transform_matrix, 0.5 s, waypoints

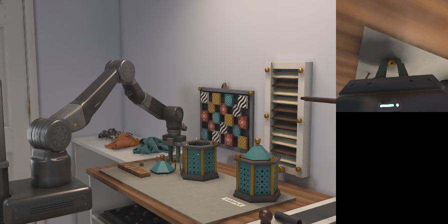R 712 172 846, 0 0 -100, 45 -89 0, 27. Base. Camera -364 -1486 1325, 53 84 -12, 85 -53 -1
matrix: 0.892 0.452 -0.003 0.712 0.452 -0.892 0.001 0.172 -0.002 -0.002 -1.000 0.846; gripper: 0.027
base: 0.000 0.000 0.000

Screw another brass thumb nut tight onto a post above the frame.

matrix: 0.886 0.463 0.004 0.712 0.463 -0.886 -0.003 0.171 0.002 0.004 -1.000 0.857; gripper: 0.009
